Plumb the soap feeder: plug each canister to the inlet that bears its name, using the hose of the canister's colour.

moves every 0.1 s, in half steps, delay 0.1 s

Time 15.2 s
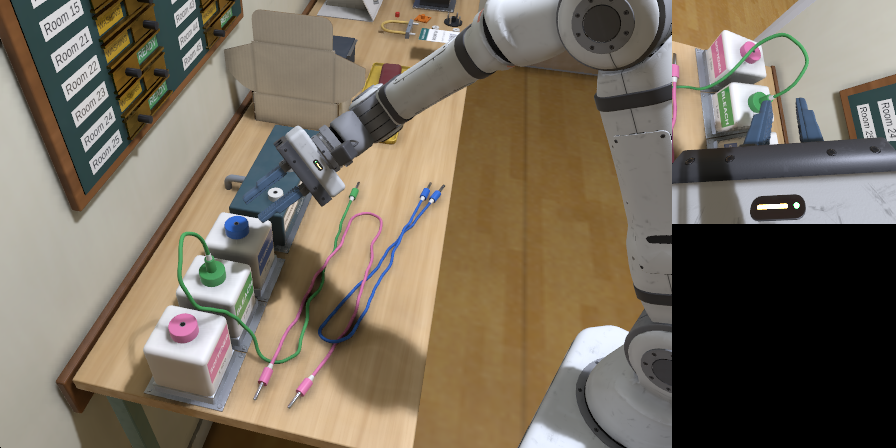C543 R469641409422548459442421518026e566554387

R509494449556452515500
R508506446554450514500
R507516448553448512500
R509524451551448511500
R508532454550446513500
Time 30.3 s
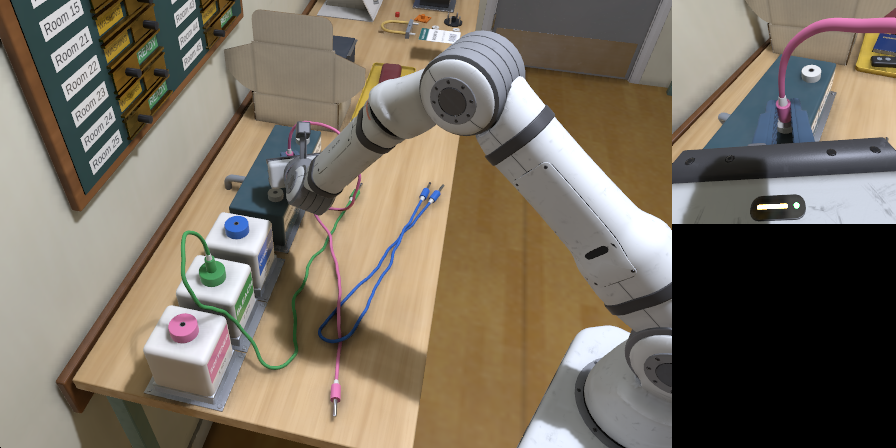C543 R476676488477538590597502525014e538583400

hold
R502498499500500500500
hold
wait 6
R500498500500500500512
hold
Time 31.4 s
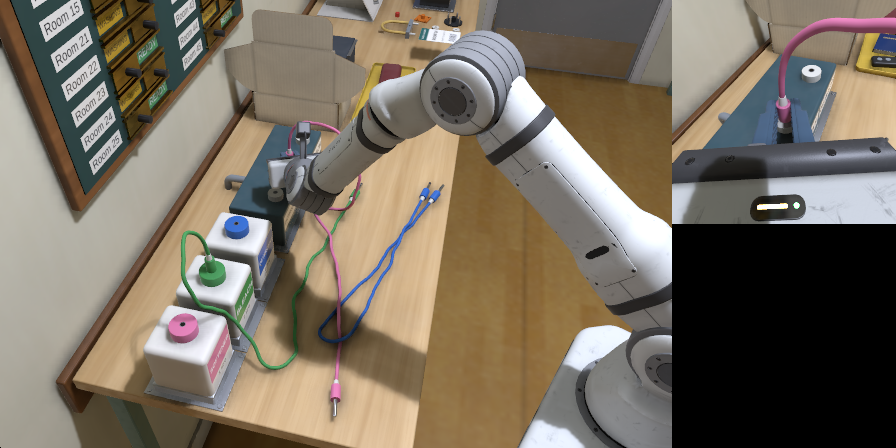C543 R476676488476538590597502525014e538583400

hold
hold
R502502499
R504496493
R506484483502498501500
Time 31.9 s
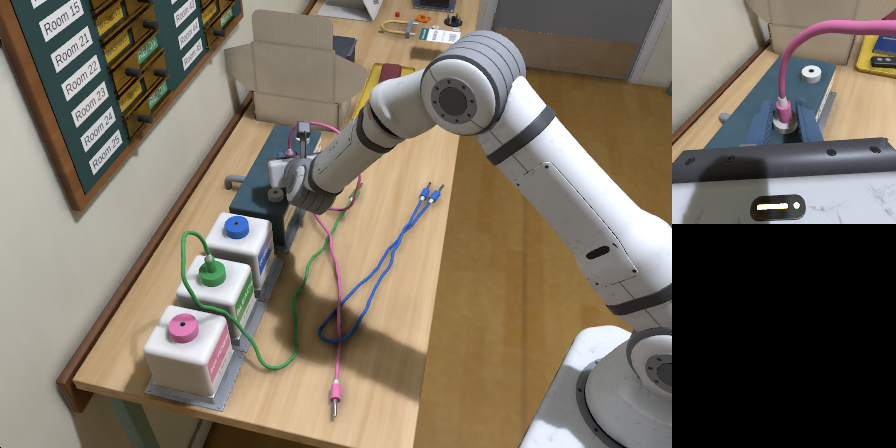C543 R476675488477538590597502525026e538583400

R511470466499498502500
R516462448497500505500
R518452439490506514500
R517442436485512527500
R516432446481522541500
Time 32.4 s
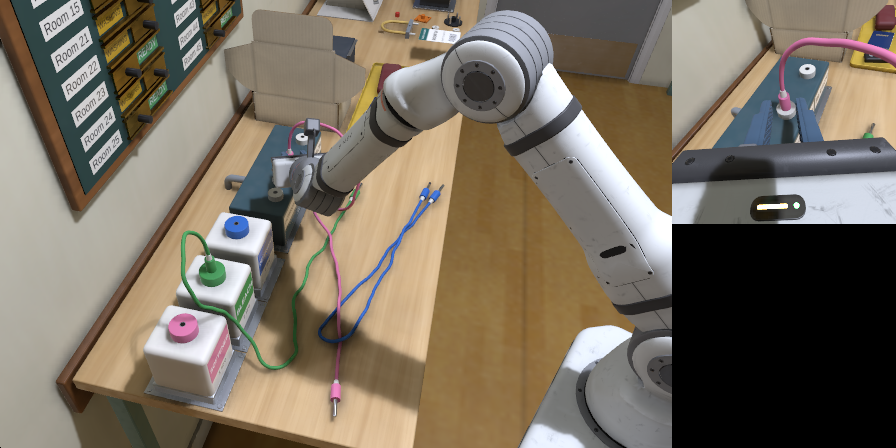C543 R479667477475539588597509523026e542574394

R515428458478530552500
R517430473477536558500
R525434484476538560500
R537444493477540558500
R549458502475542556500
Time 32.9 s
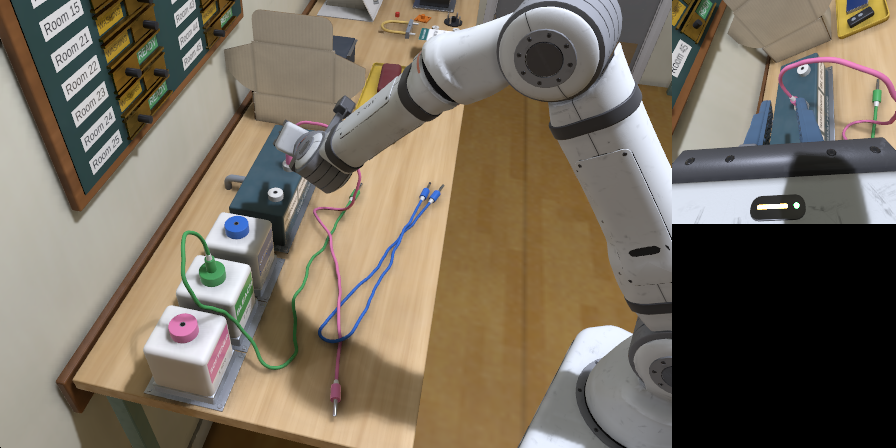C543 R484650469479545587584554492026e552561384

R559472511476546552500
R566484517477548550500
R570494518477550550500
R571500521479550550500
R573504521479552548500
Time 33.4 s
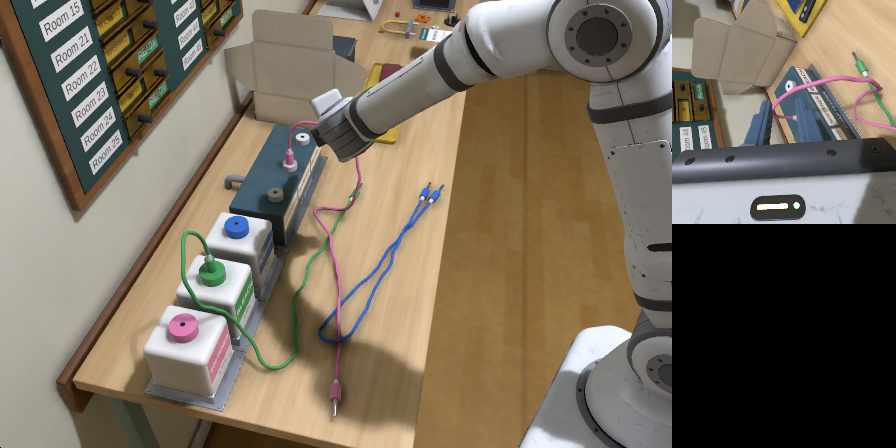C543 R500645472491555583540578452026e562554382

R571508521480554546500
R569514520482554547500
R567520520482556545500
R567524520484556545500
R563528519485558544500
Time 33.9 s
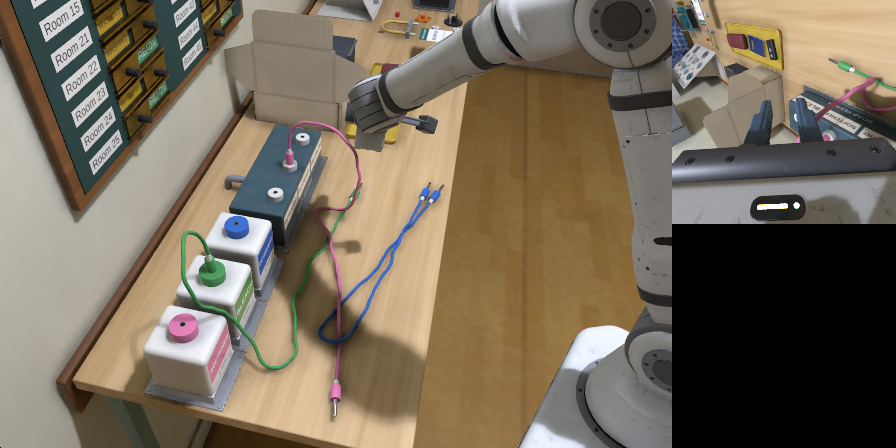C543 R517648477503567574480573435026e569552384

R563532519485558542500
R561534518485558542500
R560534518487560542500
R558536515488562540500
R556540515488562538500
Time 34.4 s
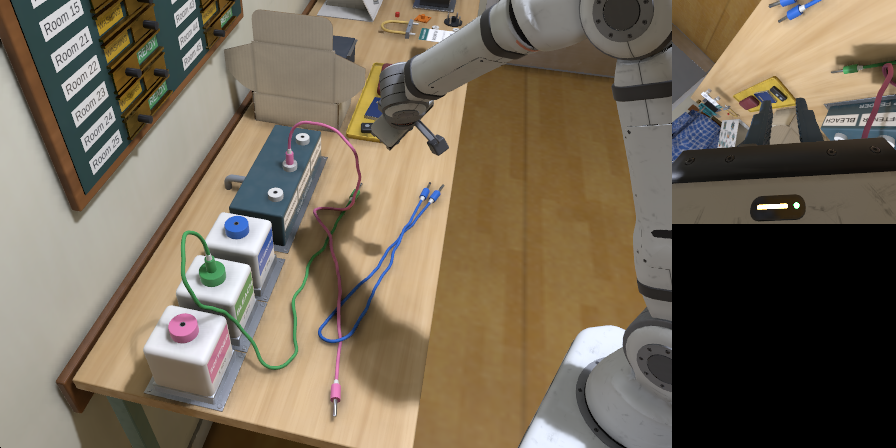C543 R533656481511577562427549452026e572553389

R552546516489562536500
R548550513489562536500
R541556511489564536500
R531564508489564534500
R523568506490564532500
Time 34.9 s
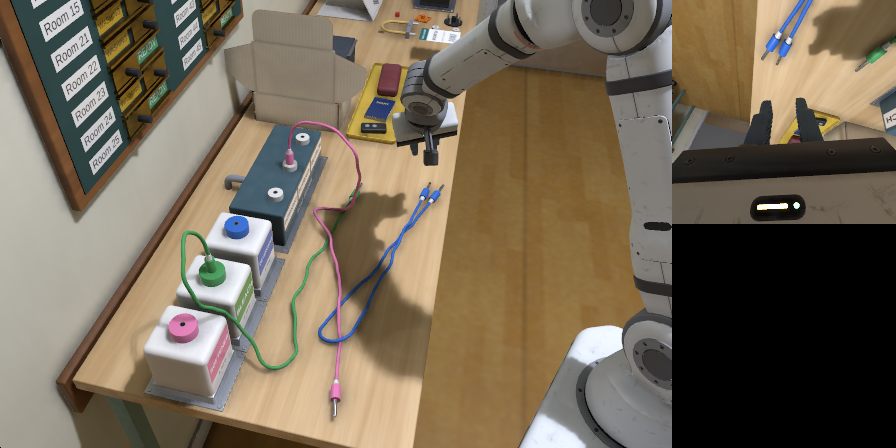C543 R544669484514587547402517498026e574556397

R514570504489558528500
R510568501490550522500
R504562499492536514500
R502552499494522509500
R500536500495510503500
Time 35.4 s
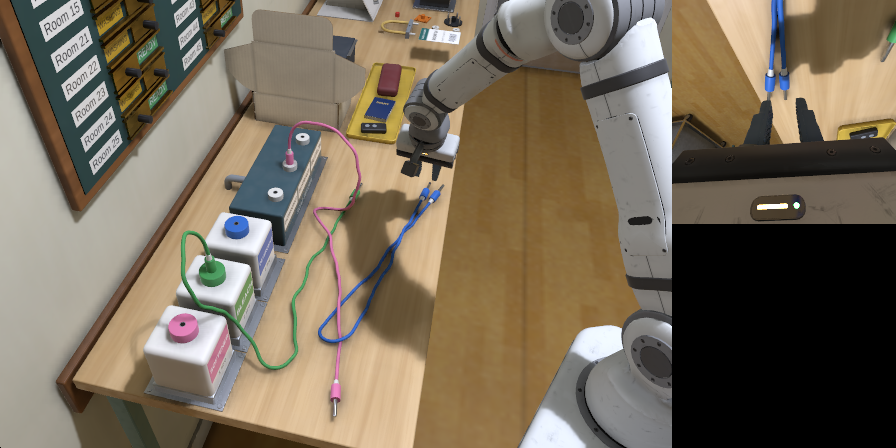C543 R547685485514593534408499539026e572564408

R500522500496502501500
R500512500
hold
hold
hold
R502504507501500498489
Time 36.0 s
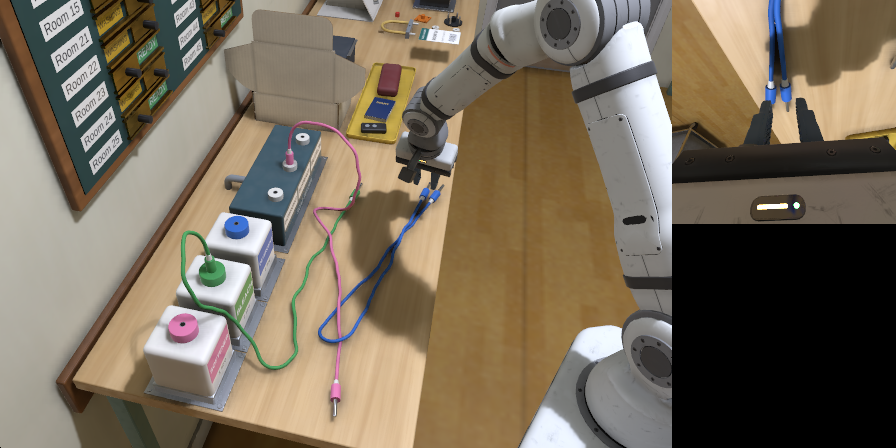C543 R547690485514594531409500541026e570567412

R504510516
R509520529500498500500
R515530539500496500500
R518536544500496500500
R514538541500496500500
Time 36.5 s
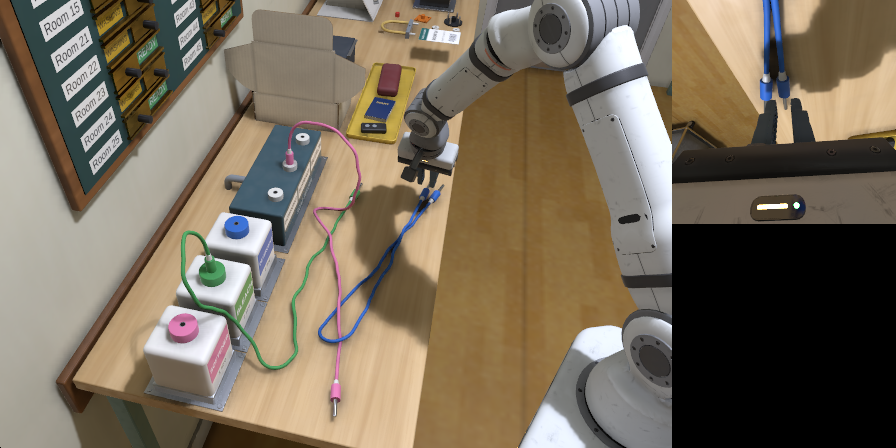C543 R550694491514594531408500539015e570571416

R510534532
R507530520
R503522511
R500514506
R501506502
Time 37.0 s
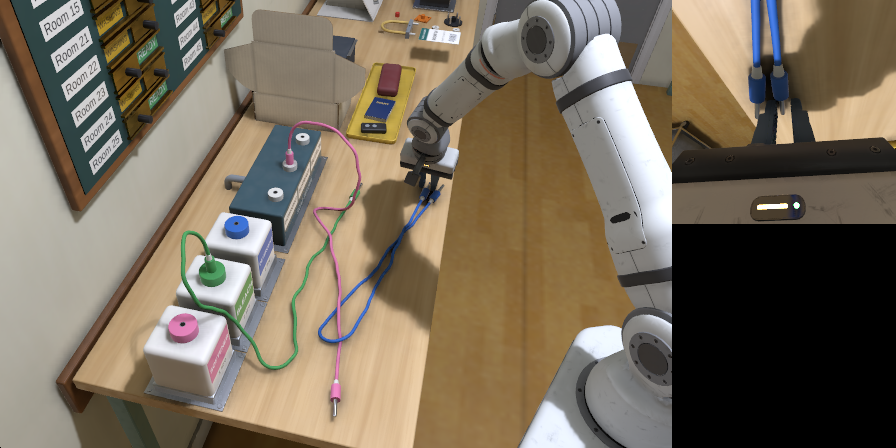C543 R551702497513594531408500538015e570578423

hold
R502500501500500500485
hold
hold
hold
hold
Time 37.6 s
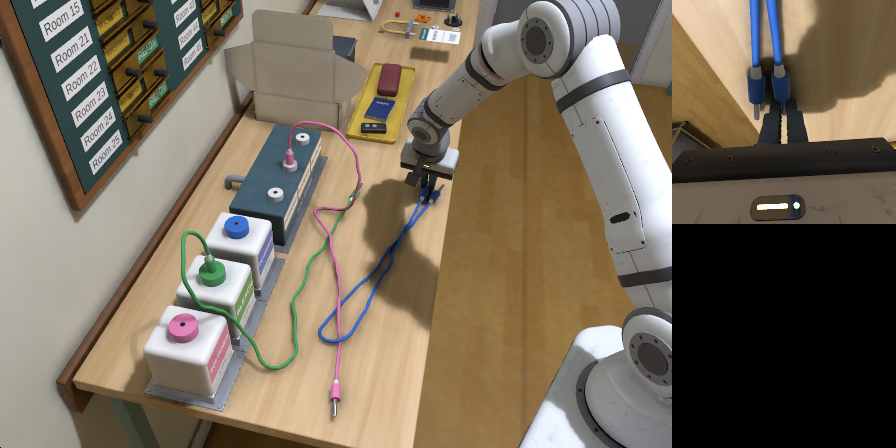C543 R552702497513594532408500538005e570578423

hold
R498500499
R494500500
R489500503
R484500506
R484500506500500500521
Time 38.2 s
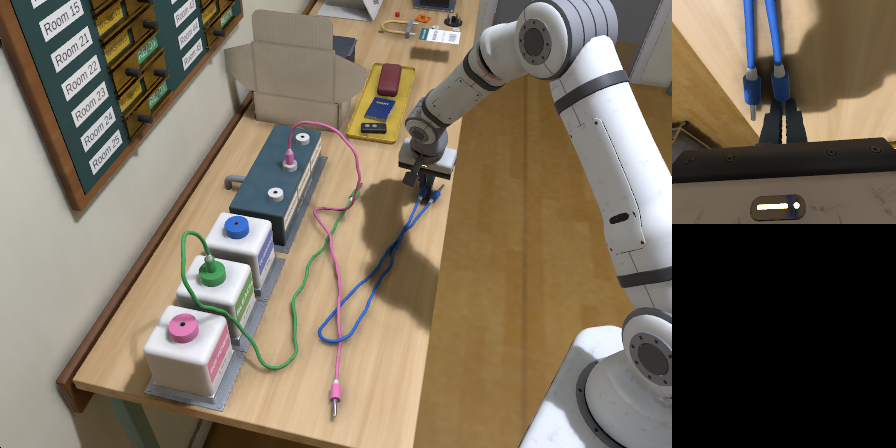C543 R550702498513594532408500538005e570579423

hold
hold
R500500500
hold
hold
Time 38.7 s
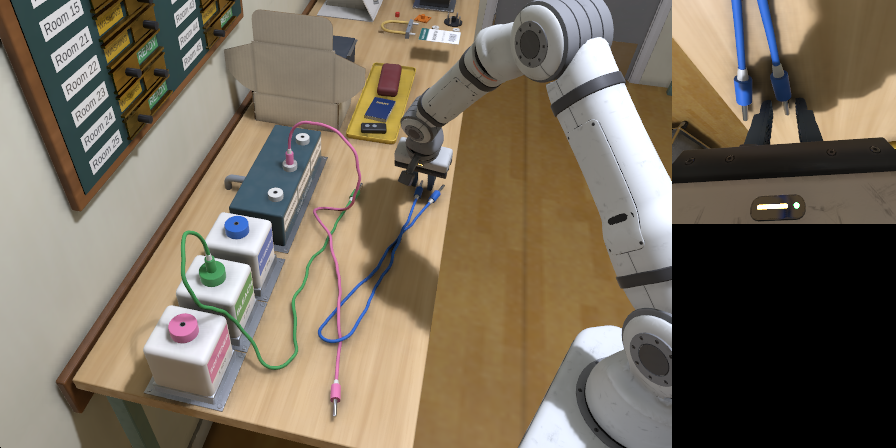C543 R549702498513594532408500538026e569579423

hold
R498500493
R494500484
R489500470
R485500463
R486500465
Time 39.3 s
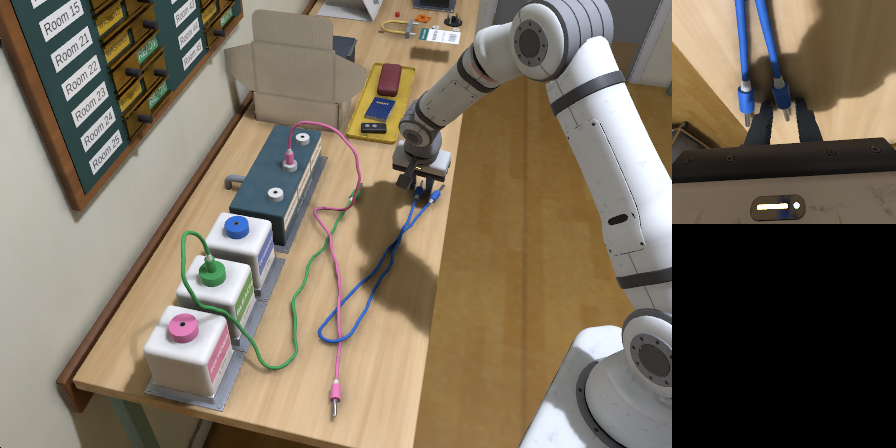C543 R547702495513594532408500538026e568578422

R490500475
hold
R499500496
hold
R500500500500500500474
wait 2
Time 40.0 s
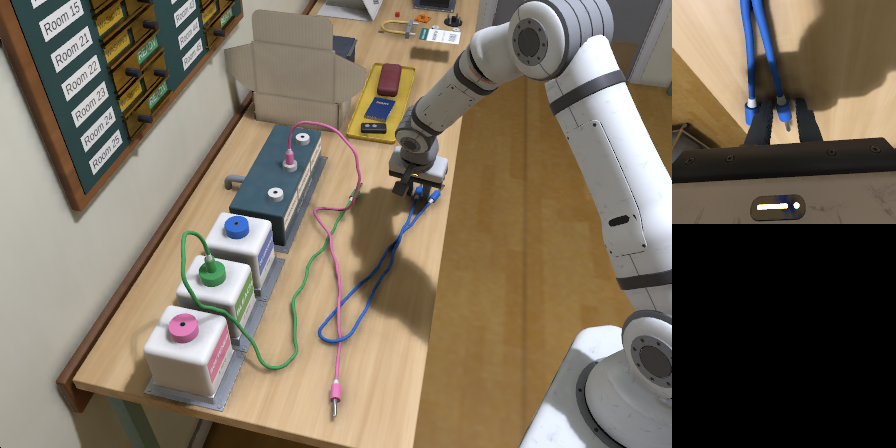C543 R545702490513594532408500538026e566577420

hold
hold
hold
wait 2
R500488500
R500474500498500501500
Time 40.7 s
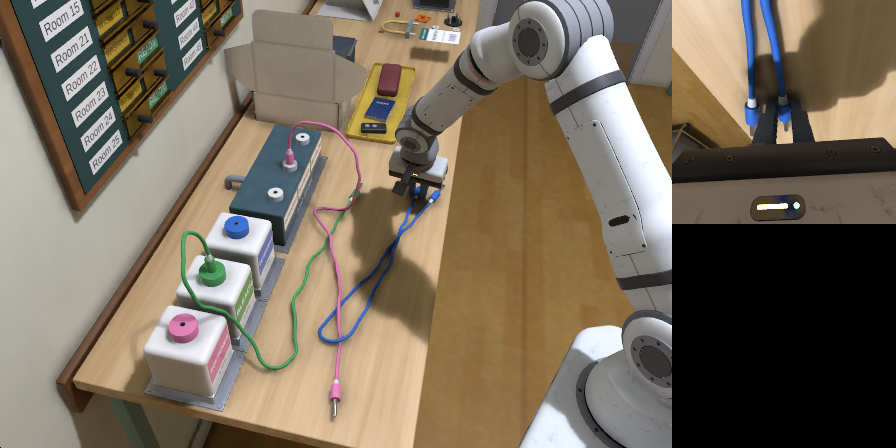C543 R545702490513594532408500538014e566577420

R498446499495504505500
R499424498491506510500
R497404497487510517500
R493394494481514524500
R484390492476516527500
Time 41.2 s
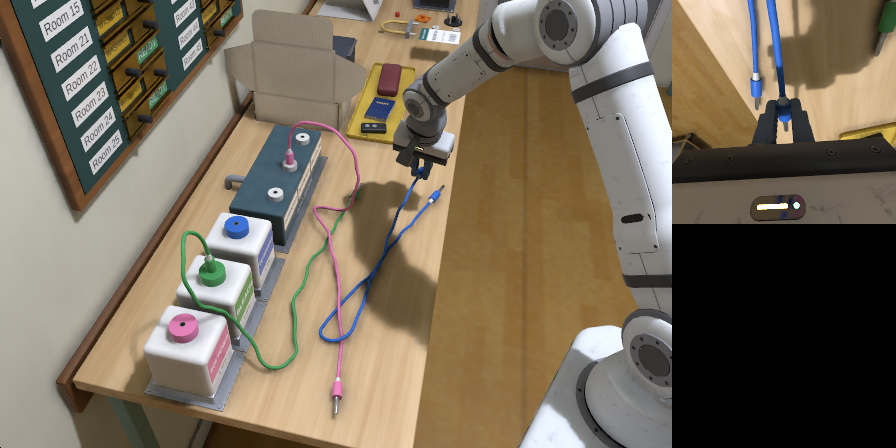C543 R545686490506597525410495543014e571569415

R477392486474518528500
R465398476476518529500
R456406470476518529500
R444416461476516529500
R435426456474518528500
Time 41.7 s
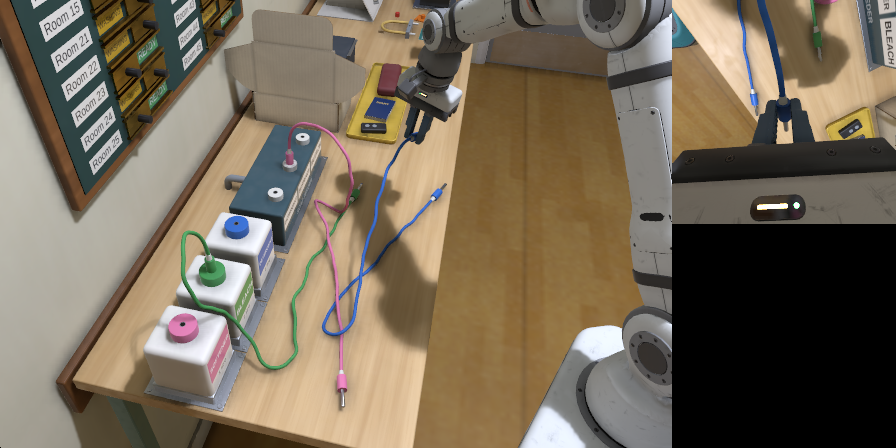C543 R537660485485599506420484558014e579560407

R425438447474518528500
R418448443474518530500
R414456441475518531500
R414462441476518529500
R413466438476518529500
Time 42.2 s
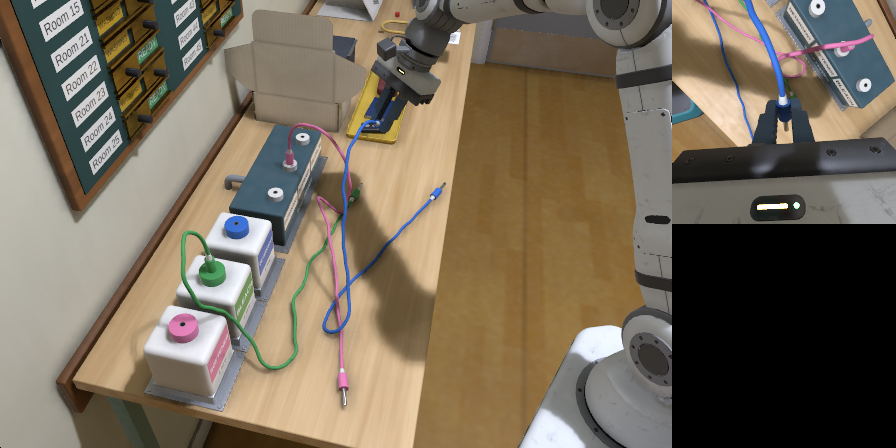C543 R517646472460591490435479573014e580557402

R411472438474518528500
R410474440474518530500
R408476439474518530500
R409478437476518529500
R409480437476518529500
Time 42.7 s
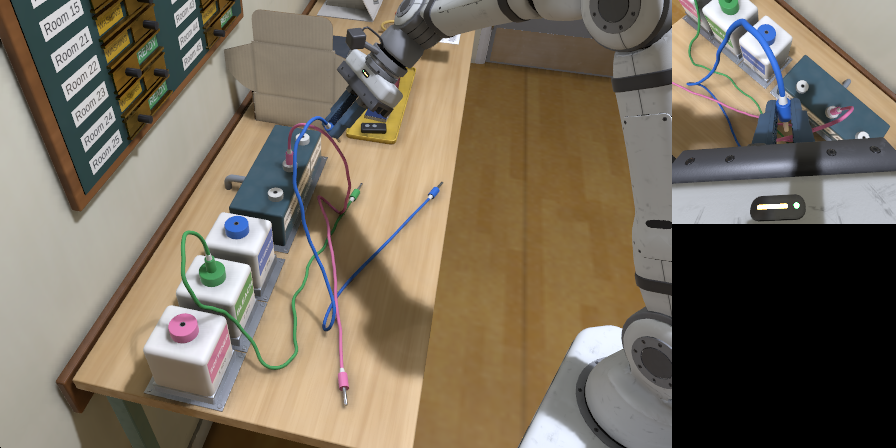C543 R495639457437575480452482586014e576556398

R409480437476518529500
R411482438475518531500
R413492438476518529500
R416506443476518529500
R424530449476516527500
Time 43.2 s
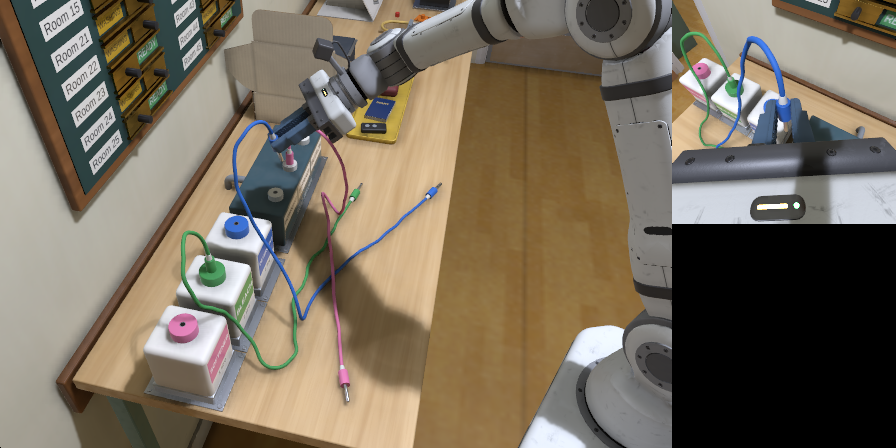C543 R472636441417552479470491595014e571555394

R434550458479516524500
R450564468485512519500
R463568476491508512500
R475560485494504507500
R482548491
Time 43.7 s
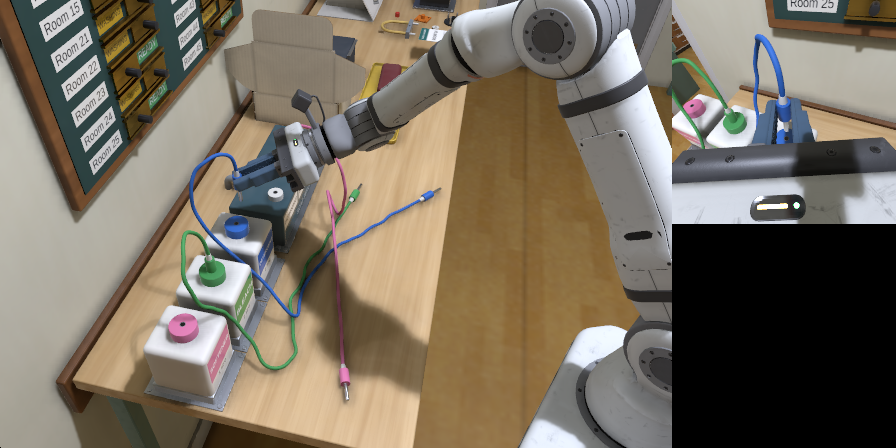C543 R458649433408536482480500598014e560563397

R489530495
R494518498
R498508499
R500502500
hold
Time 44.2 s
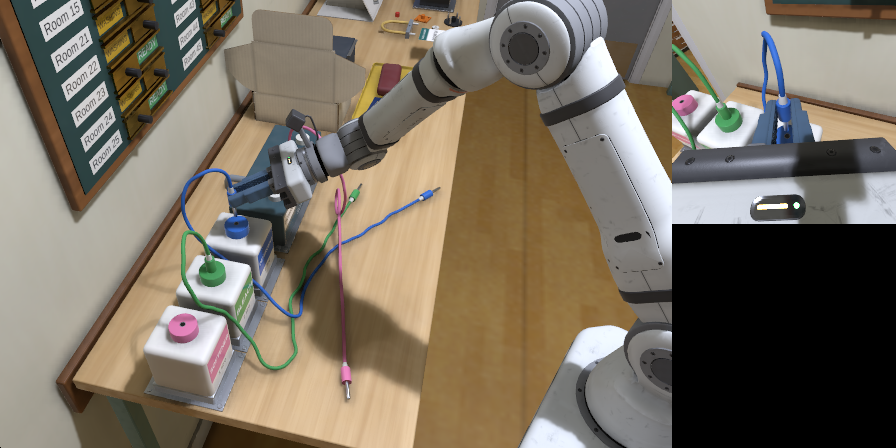C543 R456655432408535482481500598014e555567399

hold
hold
R500506500499500502500
R499514502498500501500
R499520502498500501500
R500520500
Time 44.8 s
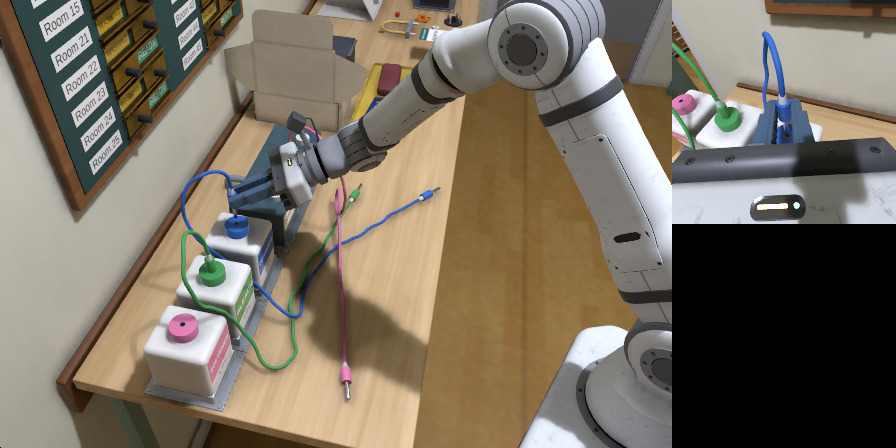C543 R456657432408534482481501598014e554568400

R501522498
R500526500
R500532500501500498500
R500538500501500496500
R500544500502500494500
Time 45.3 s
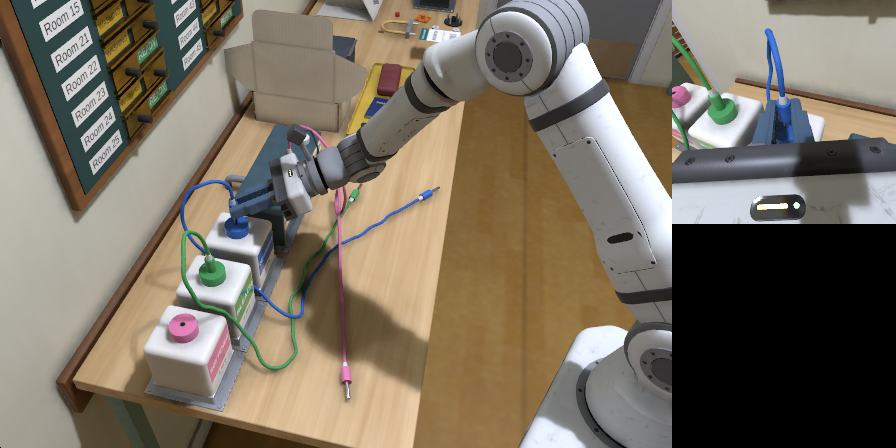C543 R456662432408534481480501598014e552571402

R500548500500500492500
R498556501501502488500
R498552501
hold
R498542501
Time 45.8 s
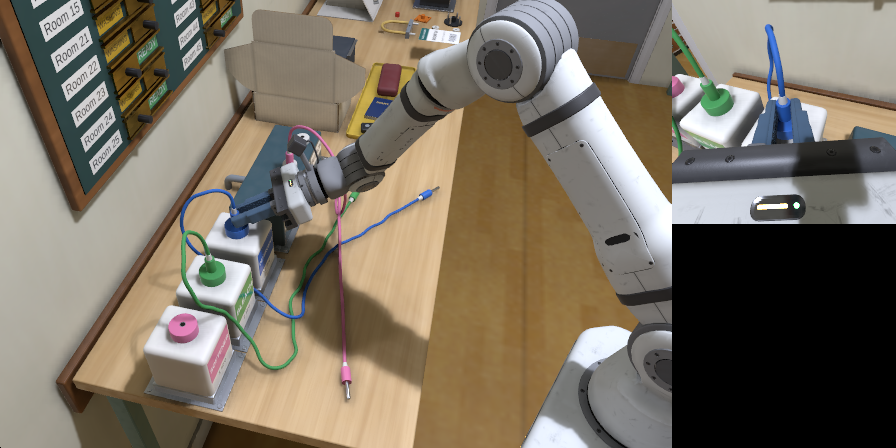C543 R456667432408534481480500598014e550574404

R498528501500500492500
R499512502499500496500
R499500502499500498500
R499492502
R499490502498502499500
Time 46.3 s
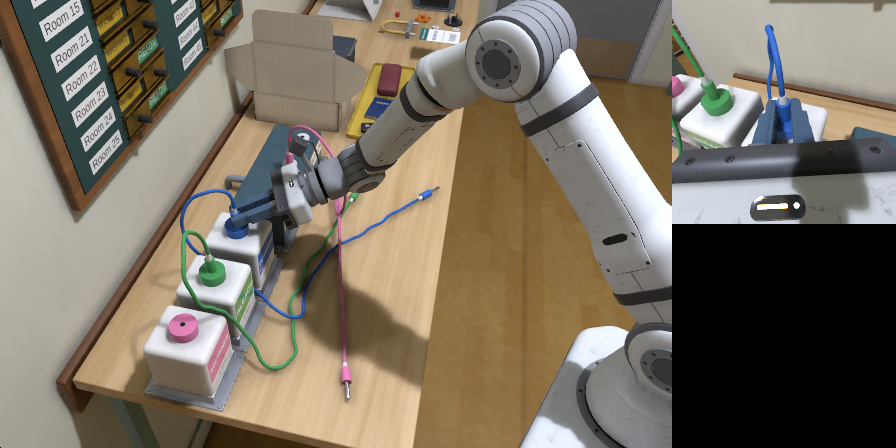C543 R456667432408533481480501598014e550574404

hold
hold
R502498501500500500500
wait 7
R500498500500500500512
hold
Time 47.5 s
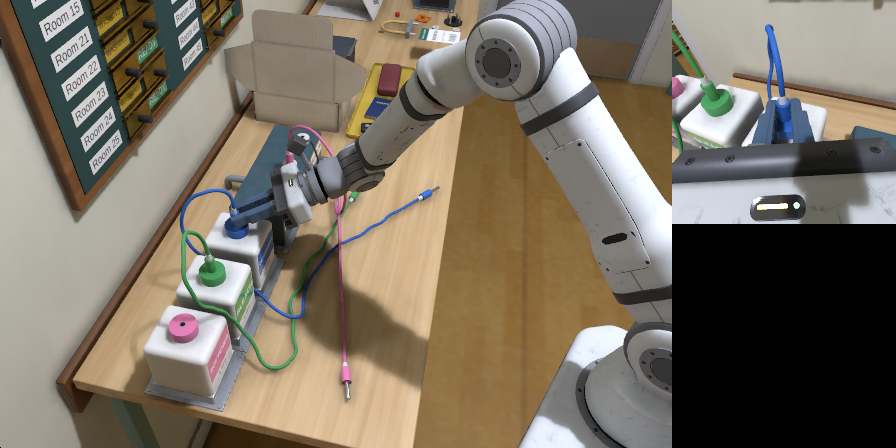C543 R456667432408534481481501598014e550574404

hold
hold
hold
R506494502
R514484504
R527466507501500496500
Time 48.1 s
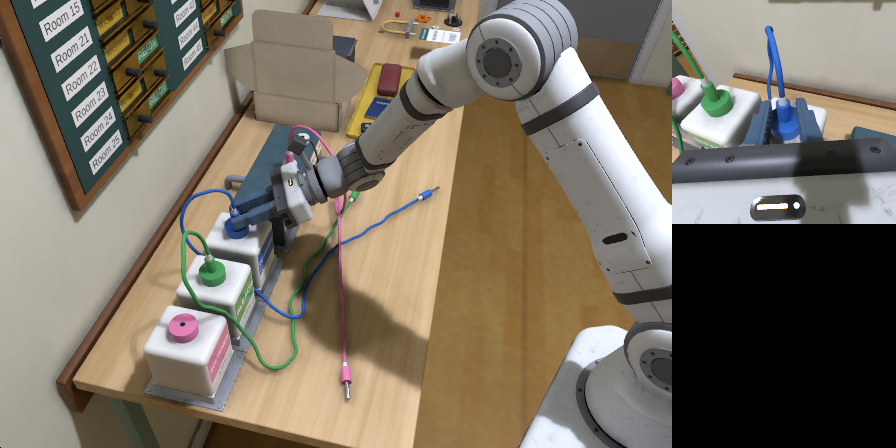C543 R456666432408534481481501598026e551573404

R541452509504498493500
R549432511508496486500
R552418514512494478500
R551412517514492471500
R554416522515490467500
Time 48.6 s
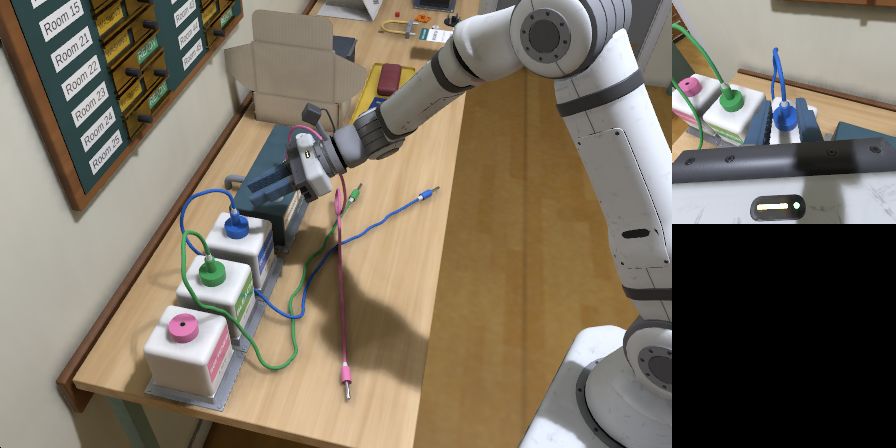C543 R466653434412543481478499598026e562562398

R559432534515490465500
R569452543517490465500
R581478552518490463500
R588500558518490463500
R590518560518490463500
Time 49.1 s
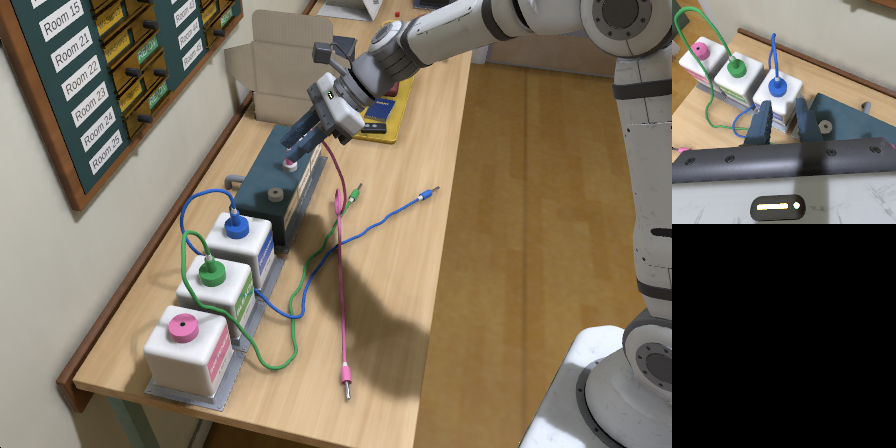C543 R482638443430569483470493595026e574553390

R589528562517490465500
R588534560517490465500
R588540560518490463500
R588544558516490463500
R586544558516490463500
